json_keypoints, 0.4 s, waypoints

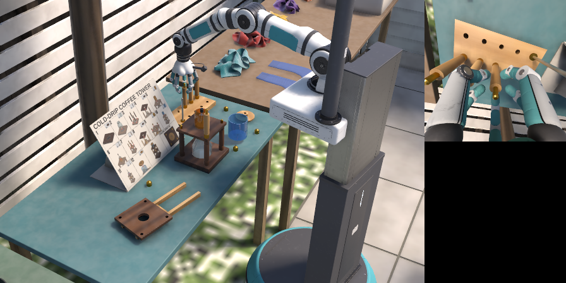R 769 31 129, 0 0 -100, 50 87 0, 41, tips 0 -29 146, 27 -9 146, 17 23 146, -17 23 146, -27 -9 146. Base. Camera -779 1612 1438, 53 -61 -59, -75 -66 0
{"arm": {"points": [768.9, 31.1, 249.0, 753.7, 4.2, 129.0, 784.2, 57.4, 128.9], "thumb": [0.0, -28.5, 146.2], "index": [27.4, -8.8, 146.2], "middle": [16.9, 23.2, 146.4], "ring": [-16.8, 23.5, 146.4], "little": [-27.2, -9.1, 146.5]}, "base": [0.0, 0.0, 0.000]}

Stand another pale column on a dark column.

{"arm": {"points": [768.6, 30.7, 248.8, 758.6, 13.0, 128.8, 778.7, 48.0, 128.8], "thumb": [0.0, -17.1, 146.2], "index": [16.3, -5.6, 146.2], "middle": [10.0, 14.0, 146.5], "ring": [-9.9, 14.3, 146.5], "little": [-15.9, -5.4, 146.6]}}
